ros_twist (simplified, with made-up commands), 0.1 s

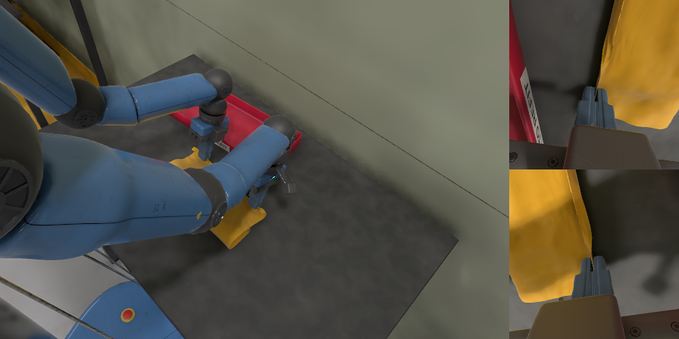R 488 -25 28, -25 -2 -97, 96 9 -25, 2. L 470 184 27, -25 -3 -97, -96 -10 26, 2. Base. Camera 140 -423 821, 40 47 -78, 79 -61 4

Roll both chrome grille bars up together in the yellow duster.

right_twist: {linear: {x: 0.000, y: 0.000, z: 0.000}, angular: {x: 0.00, y: 0.00, z: 0.00}}
right_gripper: {position: 0.016}
left_twist: {linear: {x: 0.000, y: 0.000, z: 0.000}, angular: {x: 0.00, y: 0.00, z: 0.00}}
left_gripper: {position: 0.016}
cmd_vel: {linear: {x: 0.000, y: 0.000}, angular: {z: 0.00}}
